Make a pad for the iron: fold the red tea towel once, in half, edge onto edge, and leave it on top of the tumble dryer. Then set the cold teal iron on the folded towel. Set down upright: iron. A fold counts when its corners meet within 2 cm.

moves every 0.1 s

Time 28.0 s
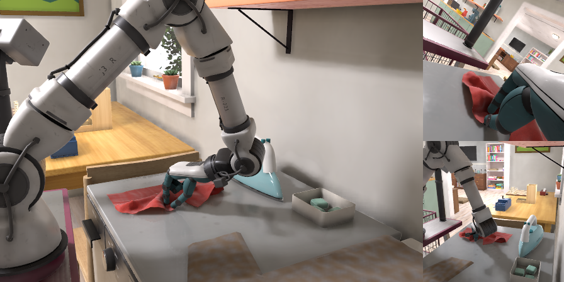C516 R478604481461590517417457536000t515537624i516556626m506543574r490540567e483486443

Rt500504500i500495500
Rt500504500i500495499
Rt500504500i501494499
Rt500504500i501495498
Rt500506500
Rt500506500
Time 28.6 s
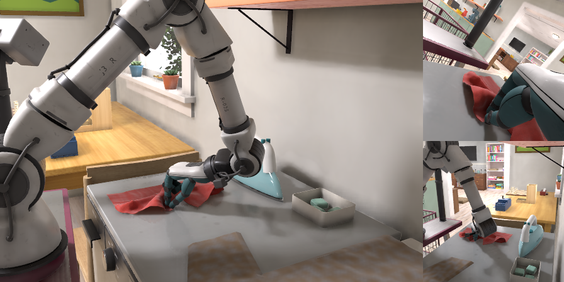C516 R478604481461590517417457536000t515540625i517552625m506543574r490540567e483486442

Rt500507499i500496499
hold
hold
R499499500t501510497i501493498m500500499r500500499
Rt502517495i503486495m500500497r500500497
Rt503523492i504480492
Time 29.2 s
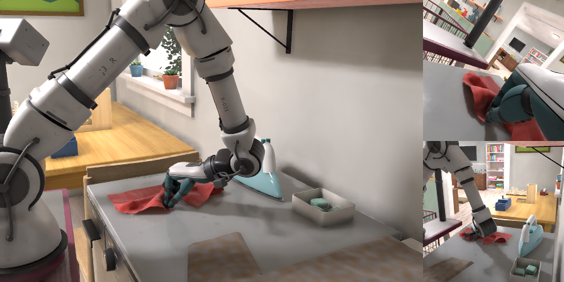C516 R478604481461590517417457536000t514544625i517554626m506543573r490540565e483486443

Rm500500497r500500497
Rm500500497r500500497
Rm500500497r500500497
Rt503521492m500500497r500500497
Rm500500497r500500497
Rt503521492m500500497
Rm500500497r500501497
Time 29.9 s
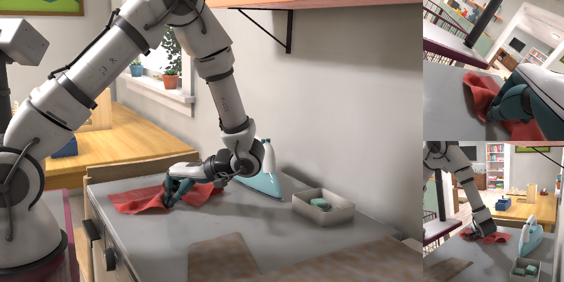C516 R478604481461590517417457536000t513545625i516553626m506545567r490540558e483486442

Rm500500497
Rm500500497
Rm500500497r500501499
hold
Rm500500498r500501499
Rr500501499
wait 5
R502493500e497498502
R506488499500501501500t503515494i503485494m500499501r500500502
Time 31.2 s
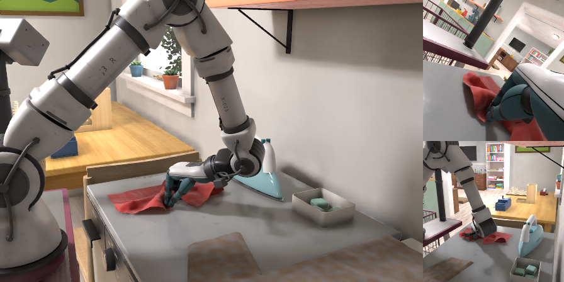C516 R478604480461590517417457536000t513545625i516553626m506545563r490543555e483486443

R508488498501502503500t502499499i500499498m500500502r500499505
R509493498502503504500t502487500i499513500m500497507r500498508
R508496498502503505500t501481499i498516499m500500508r500500507
R507496499502503504500m500499508r500499505
R504497499502502503500r500499503
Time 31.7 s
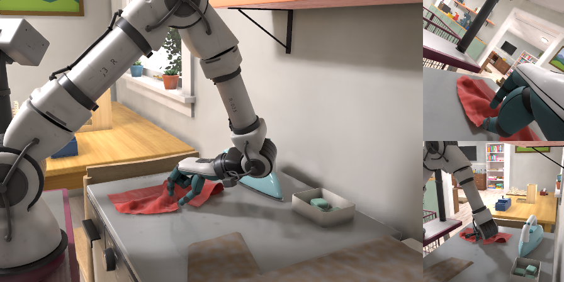C516 R483600480456587522422451538012t515529624i515567625m506544572r490542564e485487440

R500498500t500496500i500502500m500500502
Rm500500501
hold
hold
R498500501500497501500
R498501503501495503500
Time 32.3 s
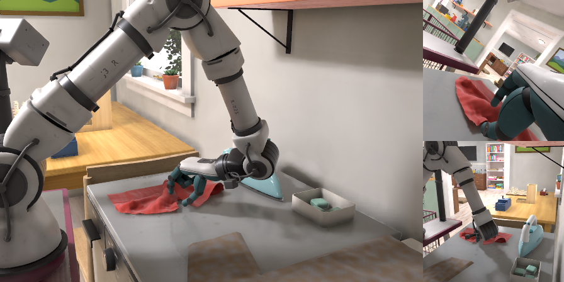C516 R483600480454586522422449537017t515524624i515569625m506543574r490540566e486488440

R498502504502494504500
R498501504502493504500
R498502504501492504500
R498501504501493504500
R498502504501493504500
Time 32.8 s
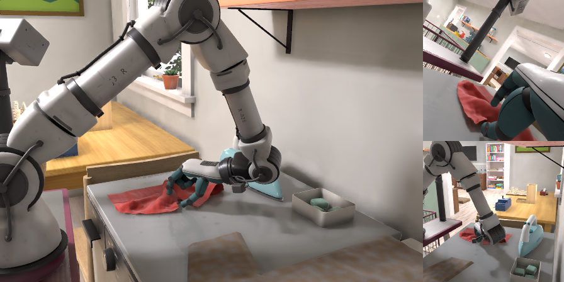C516 R482601481445582518422443526017t515524624i515569625m506543574r490540566e491494443

R498501504501493504500
R498502504501493504500
R497501503501494504500e508512502
R495500501e507507496
R492499499e504502493
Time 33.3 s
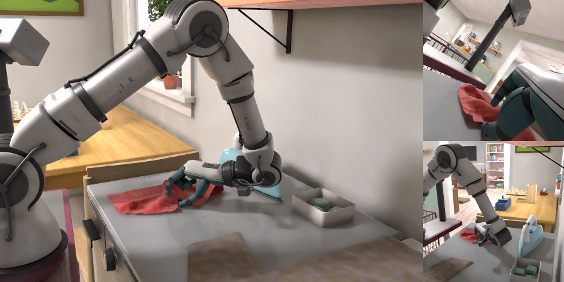C516 R481602483439578513424437517016t515525624i515569625m506543574r490540566e494499445

R490499499t500499500
R490499499
R491499499
R491499498
R491498498t500498500
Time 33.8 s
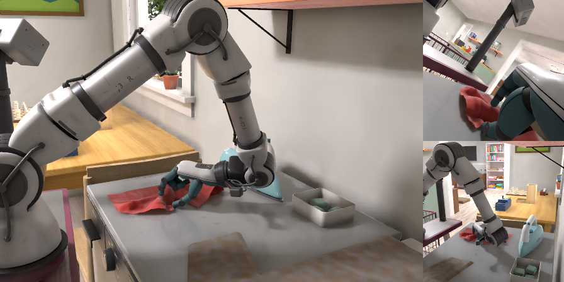C516 R477602482439578513424437517016t515525624i515569625m506543574r490540566e494498444

R492498499
R495498500t500499500
Rt500501500
Rt500506499i500495499m500500499r500500499
R499499500t501510498i501491498m500500497r500500497
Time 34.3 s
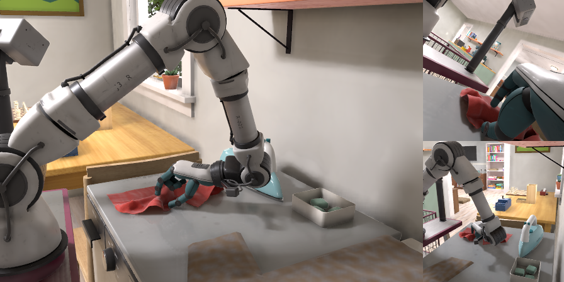C516 R475602482439578514424437517013t515527624i515567625m506543574r490540565e493497443

Rt501512498i501489498
Rt501508499m500500497r500500497
Rt500502500i500498500m500500497r500500497
Rm500500497
Rt499498501i499502501r500500497
R499496500500499497500t499497501i499503501r500500499
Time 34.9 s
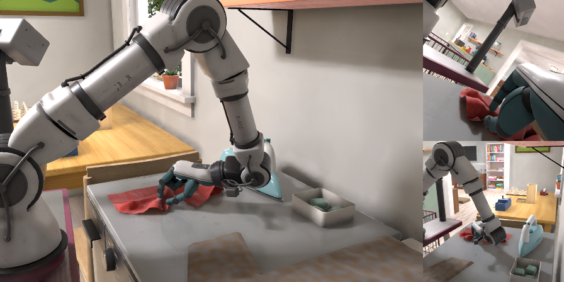C516 R475602482439578513424437517002t515534623i516560624m506543568r490540560e493497443

R499493500499498493500t499494501i499506501m500500502r500500503
R499490499498498488500t500491501i500509501r500500506
R499489499497498485500t500491501i500508501m500500502r500500506
R498491499497497483500m500500502
R497494499496496482500i499502500m500500502
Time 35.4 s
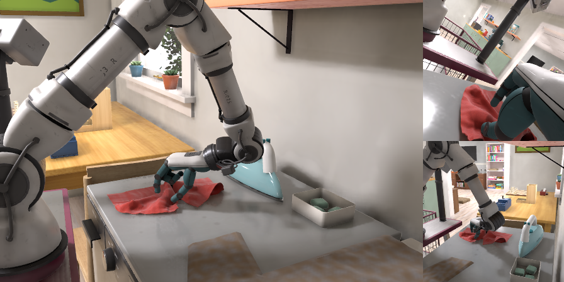C516 R475599481459591508411458516017t515524624i516570625m507543571r490540566e483486443

R496497498497496481500m500500502
R494499499497497481500m500500502
R494499499498497481500m500500502
R494499499498497482500
R495499498498497485500
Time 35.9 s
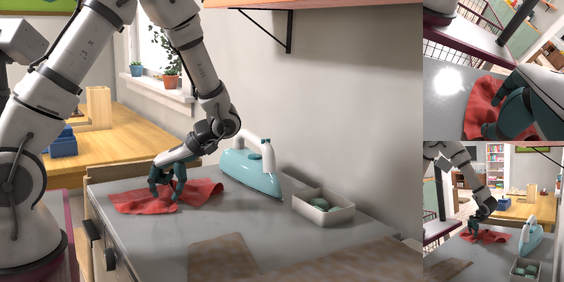C516 R474599480490599502401490512018t515523624i515570625m507543574r490540566e468474443

R496500499498497487500
R497499499499498492500
R498499500
hold
hold
